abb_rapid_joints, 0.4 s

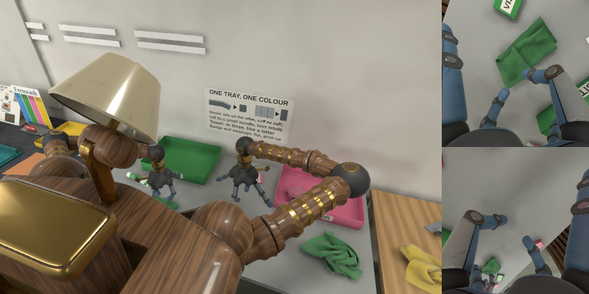R joints 47 100 -98 119 94 -78 -94, 588 -164 998, 0 0 -100, -97 26 0, 52, tips 0 -36 179, 144 0 160, 0 36 179, -144 0 159. L joints 59 88 -105 128 78 -80 -26, 526 244 901, 1 3 -100, 11 99 3, 44, tips 0 32 179, 140 0 163, 0 -32 179, -146 0 158. Torso joints 318. Base. Camera -244 -368 1908, 75 28 -60, 35 -94 -1
T_ROB_R: MoveAbsJ [46.6,99.5,-98.3,119.1,94.1,-78.2,-93.5], vmax, fine, tool0;
T_ROB_R: g_MoveTo 52.3;
T_ROB_R: Set_thumb [0.0,-35.8,178.6];
T_ROB_R: Set_index [143.7,-0.1,159.7];
T_ROB_R: Set_middle [-0.1,36.1,178.7];
T_ROB_R: Set_ring [-144.0,0.1,159.4];
T_ROB_L: MoveAbsJ [59.0,88.3,-105.2,128.1,78.0,-80.4,-25.6], vmax, fine, tool0;
T_ROB_L: g_MoveTo 43.9;
T_ROB_L: Set_thumb [0.0,31.6,178.9];
T_ROB_L: Set_index [140.0,0.0,162.8];
T_ROB_L: Set_middle [-0.2,-31.9,179.0];
T_ROB_L: Set_ring [-145.9,0.0,157.6];
Set_torso [318.3];
Set_base [0.0,0.0,0.0];

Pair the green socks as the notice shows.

T_ROB_R: MoveAbsJ [46.6,99.6,-98.2,119.2,94.1,-78.1,-93.5], vmax, fine, tool0;
T_ROB_R: g_MoveTo 53.0;
T_ROB_R: Set_thumb [0.0,-35.7,179.0];
T_ROB_R: Set_index [146.9,-0.1,156.5];
T_ROB_R: Set_middle [0.0,36.9,179.0];
T_ROB_R: Set_ring [-146.5,0.1,157.0];
T_ROB_L: MoveAbsJ [48.2,89.8,-107.4,128.1,74.9,-87.0,-18.6], vmax, fine, tool0;
T_ROB_L: g_MoveTo 43.8;
T_ROB_L: Set_thumb [0.0,31.7,178.8];
T_ROB_L: Set_index [145.6,0.0,157.1];
T_ROB_L: Set_middle [-0.2,-32.0,178.9];
T_ROB_L: Set_ring [-146.5,0.0,157.2];
Set_base [-0.2,0.2,0.0];
